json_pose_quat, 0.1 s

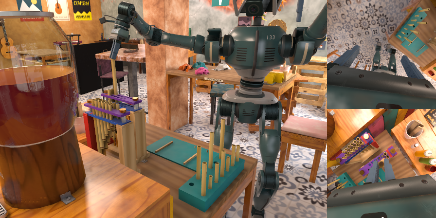R 425 -616 470, 26 -27 -93, -72 -69 0, 15. L 492 162 612, 0 0 -100, 0 -100 0, 110. Base. Camera 1423 -69 615, -90 -28 -34, -29 96 -2
{"right": {"position": [0.425, -0.616, 0.470], "rotation": [0.076, 0.903, -0.383, 0.178], "gripper": 0.015}, "left": {"position": [0.492, 0.162, 0.612], "rotation": [0.000, 1.000, 0.000, 0.000], "gripper": 0.110}, "base": [0.000, 0.000, 0.000]}

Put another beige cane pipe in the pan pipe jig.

{"right": {"position": [0.425, -0.616, 0.420], "rotation": [0.075, 0.903, -0.383, 0.177], "gripper": 0.011}}
